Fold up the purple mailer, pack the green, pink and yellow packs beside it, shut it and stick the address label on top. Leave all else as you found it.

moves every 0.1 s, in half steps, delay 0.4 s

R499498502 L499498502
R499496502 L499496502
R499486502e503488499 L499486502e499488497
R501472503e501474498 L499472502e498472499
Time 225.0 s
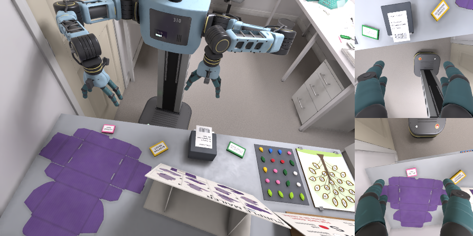C554 R438644372500600500597500476112t519434631i519566631m481566631r481434631e401601438 L539635384500600500403500524112t519566631i519434631m481434631r481566631e609592413

R501456504e501458498 L499456502e498458499
R501444504e503450499 L501444504e498450499
R499440504e503448499 L501440504e499448497
R499438502e503446497 L499438504e497444497
R499442502e503444497 L499442502e497444497
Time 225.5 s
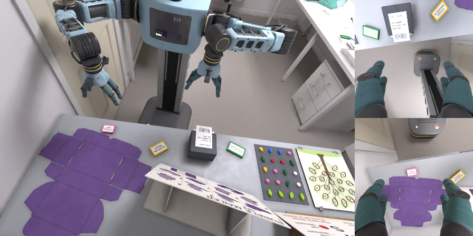C554 R438642371500600500597500476112t519434631i519566631m481566631r481434631e401599438 L539633383500600500403500524112t519566631i519434631m481434631r481566631e609591413

R499444502e503444499 L499444502e499444497
R499442502e503444499 L499442502e498444499
R499448502e503450499 L499450502e498450499
R499454502e503456499 L499454502e499454497
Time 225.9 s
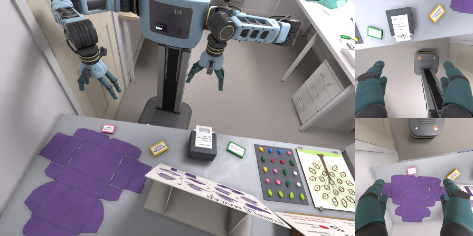C554 R438632372500600500597500476112t519434631i519566631m481566631r481434631e401590438 L539623384500600500403500524112t519566631i519434631m481434631r481566631e609582413

R499452502e503454499 L501452503e499452497
R499450502e501450498 L501448503e499450497
R501444504e501446498 L501444504e499446497
R501442504e503444499 L499442504e499444497
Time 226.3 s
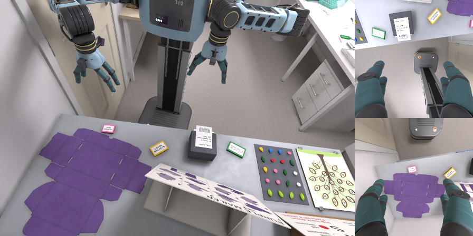C554 R438623372500600500597500476112t519434631i519566631m481566631r481434631e401580438 L539614383500600500403500524112t519566631i519434631m481434631r481566631e608572413

R501444504e503446499 L499444504e498444499
R499450502e503452499 L499450502e498450499
R499462502e501458498 L499462502e499456497
R499476502e501470498 L499476502e499466497
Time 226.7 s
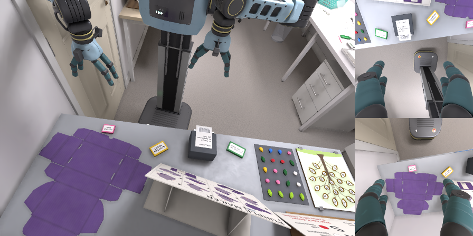C554 R438614372500600500597500476112t519434631i519566631m481566631r481434631e401572438 L539606383500600500403500524112t519566631i519434631m481434631r481566631e609564413

hold
hold
hold
hold
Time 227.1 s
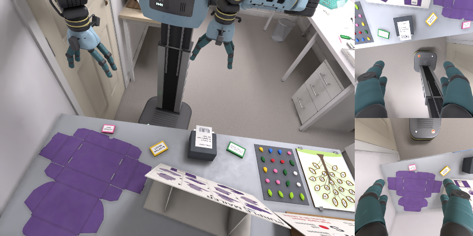C554 R438606372500600500597500476112t519434631i519566631m481566631r481434631e401563438 L539597384500600500403500524112t519566631i519434631m481434631r481566631e609555413

R501500503
R507508504500496500500
R515522505499490502500e507518490
R528540505499482502500e511540485
R542558507499476502500e516558482 Le499500497
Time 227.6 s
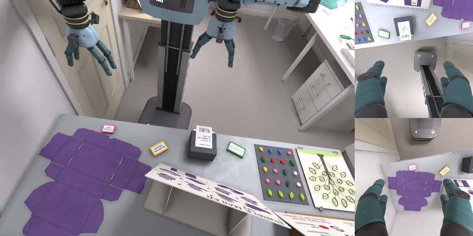C554 R438605372500600500597500476112t519434631i519566631m481566631r481434631e401561438 L539596383500600500403500524112t519566631i519434631m481434631r481566631e609553413

R556572509499470502500e521574479 Le497500497
R569584514497464501500e526590483
R580592519494462498500e533608488
R588596526492462493500e539624498
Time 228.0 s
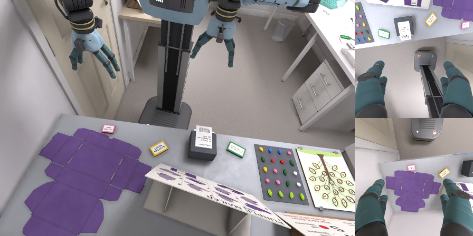C554 R442609372499600500599501483112t519434631i519566631m481566631r481434631e402564437 L539596384500600500403500524112t519566631i519434631m481434631r481566631e609553413

R591594531488464490500e543634511
R588590534488468486500e550642527
R581584536486474483500e558646543
R567580540485484481500e563646564
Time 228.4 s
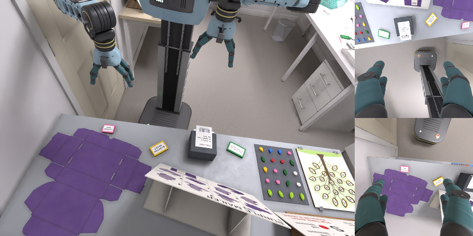C554 R454624374499600499600501504112t519434631i519566631m481566631r481434631e406578434 L539596383500600500403500524112t519566631i519434631m481434631r481566631e609553413

R549576543485496482500e568642583
R525574548486508485500e571630600
R498574552491518489500e573616613
R472578560496526492500e574598622
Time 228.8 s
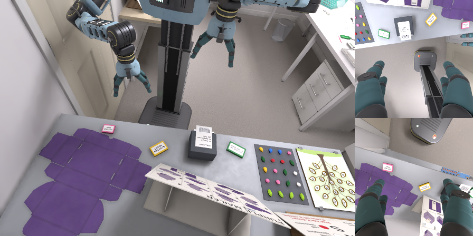C554 R469639379508599493597494522112t519434631i519566631m481566631r481434631e414602437 L539596383500600500403500524112t519566631i519434631m481434631r481566631e609553413

R450582570503530499500e575580627
R434584582509534505500e573560628
R424582593513536511500e568542622
R420578600519536514500e563526612
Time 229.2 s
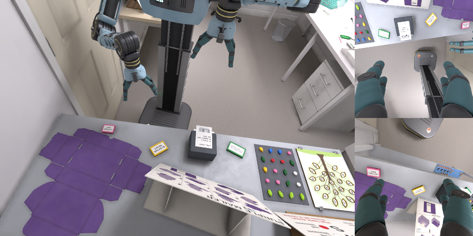C554 R473652386517597485597486519112t519434631i519566631m481566631r481434631e425625453 L539596383500600500403500524112t519566631i519434631m481434631r481566631e609553413

R423570604520532517500e554514599
R431558598520526517500e547506584
R443544587518520516500e536500566
R457532568515516513500e527498546
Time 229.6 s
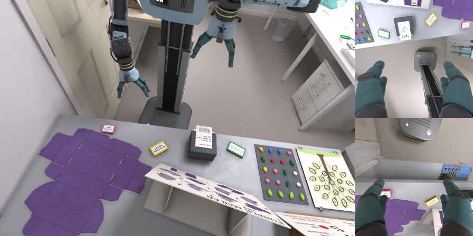C554 R462666400513598487599487499112t519434631i519566631m481566631r481434631e438637475 L539596383500600500403500524112t519566631i519434631m481434631r481566631e609553413

R473520544510510509500e517498526
R487508521
hold
hold
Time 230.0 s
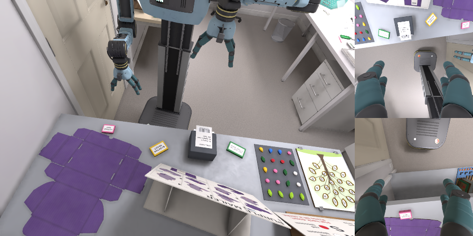C554 R450676416503600497598496483112t519434631i519566631m481566631r481434631e446639492 L539596384500600500403500524112t519566631i519434631m481434631r481566631e609553413

R499500502
hold
hold
hold
hold
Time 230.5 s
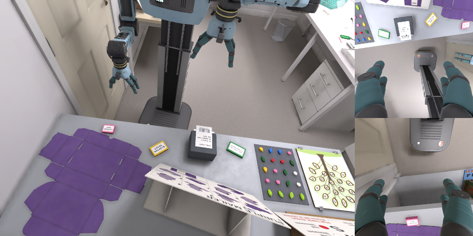C554 R448678420500600500598500479112t519434631i519566631m481566631r481434631e448638495 L539596383500600500403500524112t519566631i519434631m481434631r481566631e609553413

R499498502
R499498504
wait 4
L494502505501502503500
L482508511505504510500
L462516521512508521500
L440524531521512534500
L418528541529514547500
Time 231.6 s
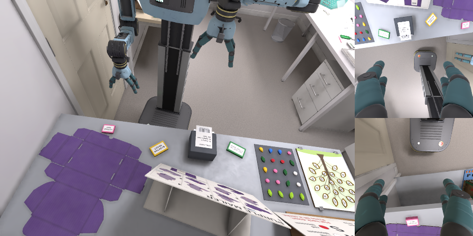C554 R448678421500600500598500480112t519434631i519566631m481566631r481434631e448638496 L539596383500600500403500524112t519566631i519434631m481434631r481566631e609553413

L398526551537514562500
L381516557541508574500e503556490
L372502554546500586500e506568494
L369482542547488595500e509574499
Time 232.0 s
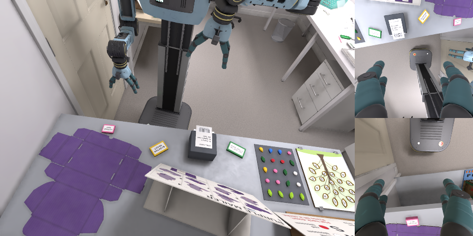C554 R448678421500600500598500480112t519434631i519566631m481566631r481434631e448638496 L534598386490599506404489527112t519566631i519434631m481434631r481566631e608555413

Re500500500 L373466516549472602500e511578506
L387456479549452602500e514584515
L412460434552430594500
L445482388552410580500
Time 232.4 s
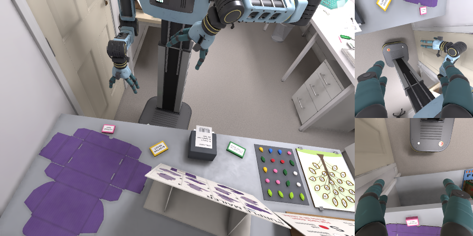C554 R447678421500600500598500479112t519434631i519566631m481566631r481434631e448638496 L514601395455584529419448526112t519566631i519434631m481434631r481566631e608563410

L487524349554390561500
L533576324559376538500
L579628324569368514500
L619670349579368489500e523550552
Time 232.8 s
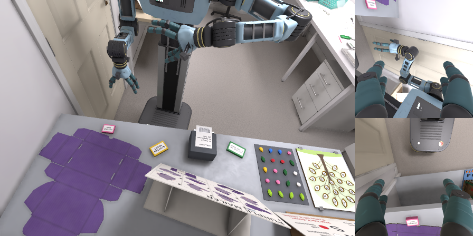C554 R447678421500600500598500479112t519434631i519566631m481566631r481434631e448638496 L493594394412535532460409491112t519566631i519434631m481434631r481566631e609576411

L647694394588376474500e523534547
L660708452597392459500e519522540
L660700513599408452500e517512533
L651680567600424448500e514506528
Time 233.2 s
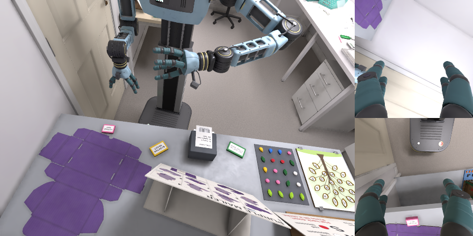C554 R448678421500600500598500479112t519434631i519566631m481566631r481434631e448638496 L494602365404508474507415449112t519566631i519434631m481434631r481566631e613588418

L636652608599440447500e512504523
L619620634594456448500e509502518
L600588647587470450500e506502513
L584558646579482456500e505500510
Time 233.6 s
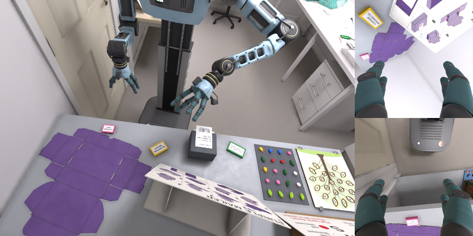C554 R448678421500600500598500480112t519434631i519566631m481566631r481434631e448638496 L521636351441548435538445425112t519566631i519434631m481434631r481566631e617593426

L567532633568490463500e504500508
L553516611555496471500e502502507
L537506583543498478500
L524502556528500486500
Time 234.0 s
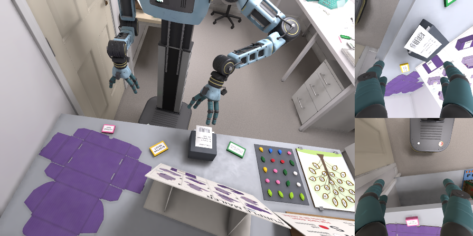C554 R448678421500600500598500480112t519434631i519566631m481566631r481434631e448638496 L543660371478590461551476417112t519566631i519434631m481434631r481566631e619592430

L511498531515500492500
L504498514508500496500
hold
hold
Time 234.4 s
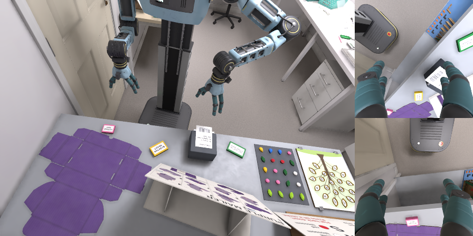C554 R448678421500600500598500480112t519434631i519566631m481566631r481434631e448638496 L554664391496600493552496415112t519566631i519434631m481434631r481566631e620592432

hold
hold
hold
L497498503
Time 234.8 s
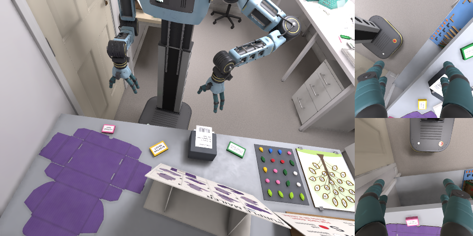C554 R448678421500600500598500479112t519434631i519566631m481566631r481434631e448638496 L555664395500600500552500415112t519566631i519434631m481434631r481566631e620592432

hold
hold
L499498504
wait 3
B502499501
B510496505
B522492510
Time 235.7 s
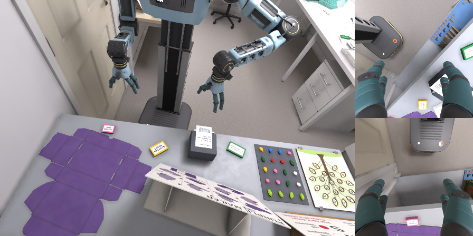C554 R448678421500600500598500479112t519434631i519566631m481566631r481434631e448638496 L555664395500600500552500415112t519566631i519434631m481434631r481566631e620592432

B535488515
B544484519
B551482523
B555481525
B556481525
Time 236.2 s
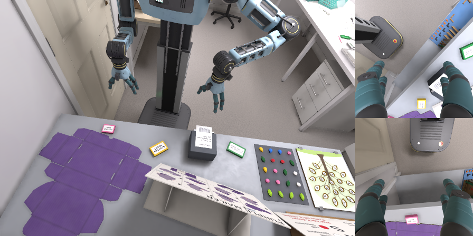C554 R447677417500600499598500481112t519434631i519566631m481566631r481434631e445638491 L555664393500600500553500415112t519566631i519434631m481434631r481566631e618592429

B552482523
B546484521
R501498504500500500500 B538486517
B528490512
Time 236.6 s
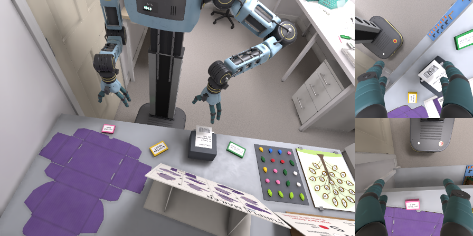C554 R439678393500600500599500487112t519434631i519566631m481566631r481434631e434638468 L548664376500600500559500419112t519566631i519434631m481434631r481566631e610592418

B515495507
hold
hold
hold
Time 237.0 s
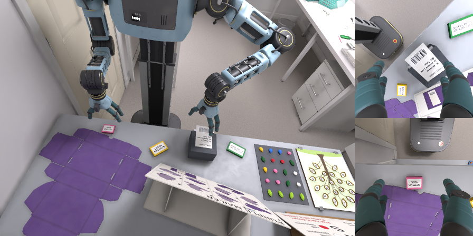C554 R434678371500600500600500494112t519434631i519566631m481566631r481434631e424638446 L544664361500600501564500423112t519566631i519434631m481434631r481566631e603592407

hold
hold
hold
hold
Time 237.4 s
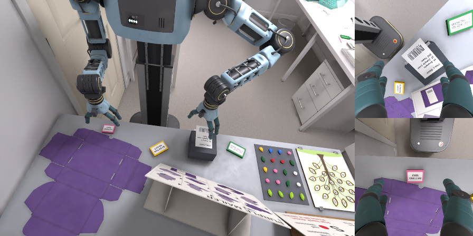C554 R433678367500600500600500495112t519434631i519566631m481566631r481434631e422638442 L543664359500600500565500424112t519566631i519434631m481434631r481566631e602591405

hold
hold
hold
hold
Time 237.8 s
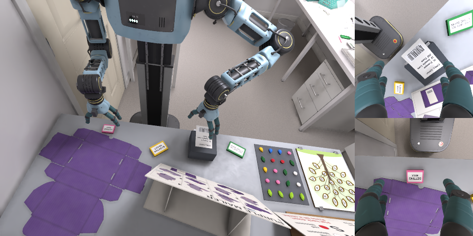C554 R433678367500600500600500495112t519434631i519566631m481566631r481434631e422638441 L543664358500600501565501424112t519566631i519434631m481434631r481566631e602592404

R497504501t500501500i500499500m500499500r500501500
R499506502t500504501i500493502m500493502r500507502
R499510504t500504500i500496500m500496500r500504500
R501514503t500504501i500494502m500494502r500506502
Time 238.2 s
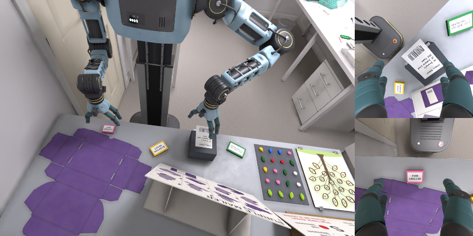C554 R433678367500600500600500495112t519434631i519566631m481566631r481434631e422638441 L544664359500600500565500424112t519566631i519434631m481434631r481566631e602592404

R499518502t500503499i500498499m500498499r500502499
R499520502t500502501i500497501m500497501r500503501
R499518502t500506502i500490502m500490502r500510502
R501518503t500504500i500498499m500498499r500502499
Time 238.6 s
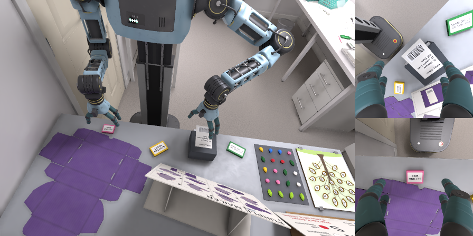C554 R433679367500600500600500495109t519437632i519562632m481562632r481438632e422638441 L543664358500600500565500424112t519566631i519434631m481434631r481566631e602592404

R501518503t500502498
R501518503t500505498i500497498m500497498r500503498
R499518502t500501500i500498500m500498500r500502500
R499518504t500507501i500488501m500488501r500512501
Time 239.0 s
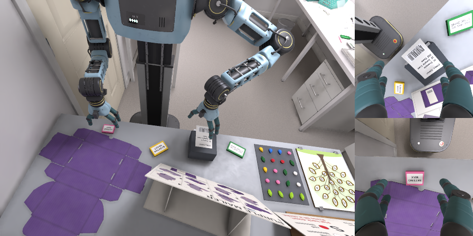C554 R434682367500600500600500495101t519441632i519558633m481558633r481442633e422638442 L543664358500600500565500424112t519566631i519434631m481434631r481566631e602592404

R499518504t500505500i500497499m500497499r500503499
R499518502t500503499i500498499m500498499r500502499
R499518502t500502499i500499499m500499499r500501499
R499518502t500504500i500497500m500497500r500503500
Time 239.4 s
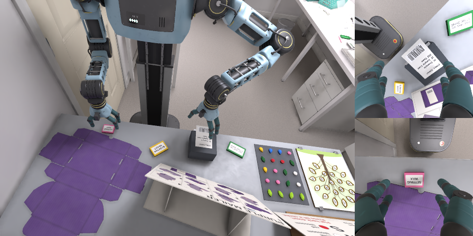C554 R434685367500600500600500495092t519446631i519554632m481554632r481446632e422638442 L543664358500600500565500424112t519566631i519434631m481434631r481566631e602592404

R499522502t500505500i500496500m500496500r500504500
R499526502t500505500i500496500m500496500r500504500
R499532502t500501500i500499500m500499500r500501500
R499536502t500505500i500493500m500493500r500507500
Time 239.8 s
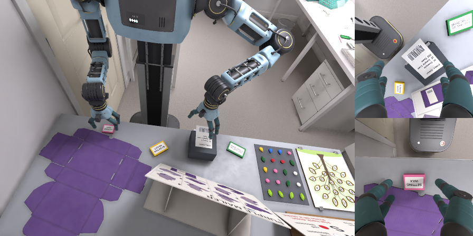C554 R434689367500600500600500495083t519450631i519550631m481550631r481450631e422638443 L543664358500600500565500424112t519566631i519434631m481434631r481566631e602592404

R499534502t500501500i500498500m500498500r500502500
R499528502t500505500i500494500m500494500r500506500
R499516502t500499500i500501500m500501500r500499500
hold
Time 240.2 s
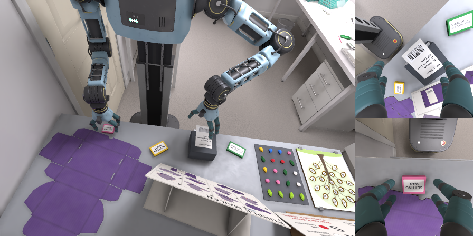C554 R434693367500600500600500495074t519455631i519546631m481546631r481454631e422638443 L543664358500600500565500424112t519566631i519434631m481434631r481566631e602592404

Rt500511500i500490500m500490500r500512500
Ri500489500m500489500
Rt500512500i500489500m500489500
R499508502501500496500i500490500m500490500r500513501
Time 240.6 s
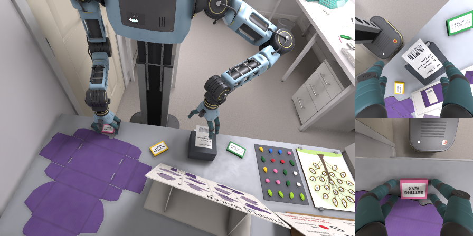C554 R434697367499600500600501495067t519459631i519542631m481542631r481457631e422638442 L544664359500600500565500424112t519566631i519434631m481434631r481566631e602592404

Rt500499500i500500499m500500499
Rr500513500
Rt500500499r500512500
Rm500501500
